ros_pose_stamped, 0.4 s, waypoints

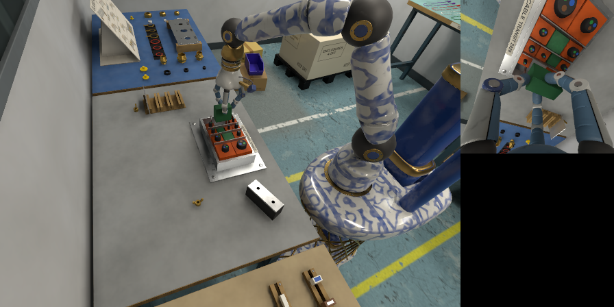R 391 -333 146, 4 3 -100, 100 1 4, 29, tips 0 -22 145, 20 11 146, -20 11 147. Base. Camera 639 308 705, -26 -59 -77, -94 32 7
pose: {position: {x: 0.3910, y: -0.3333, z: 0.1456}, orientation: {x: 0.704, y: 0.710, z: 0.023, w: 0.004}}
gripper: {position: 0.0287}
thumb: {thumb_x: 0.0000, thumb_y: -0.0215, thumb_z: 0.1453}
index: {index_x: 0.0199, index_y: 0.0114, index_z: 0.1464}
middle: {middle_x: -0.0195, middle_y: 0.0114, middle_z: 0.1466}
base: {forward: 0.0000, left: 0.0000, turn_left: 0.000}

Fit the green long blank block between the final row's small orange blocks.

pose: {position: {x: 0.3919, y: -0.3334, z: 0.1295}, orientation: {x: 0.703, y: 0.710, z: 0.023, w: 0.004}}
gripper: {position: 0.0146}
thumb: {thumb_x: 0.0000, thumb_y: -0.0164, thumb_z: 0.1438}
index: {index_x: 0.0092, index_y: 0.0079, index_z: 0.1424}
middle: {middle_x: -0.0077, middle_y: 0.0072, middle_z: 0.1416}
base: {forward: 0.0000, left: 0.0006, turn_left: 0.000}
